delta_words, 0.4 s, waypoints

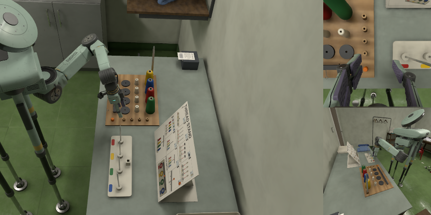R -119 1230 1066, 23 97 1, 5 0 -100, 64. Base. Camera 2187, 6 74 66, 100 -8 0

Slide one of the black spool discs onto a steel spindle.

R right 13 down 98 away 121 tipnear 1 tipleft 13 B500500500
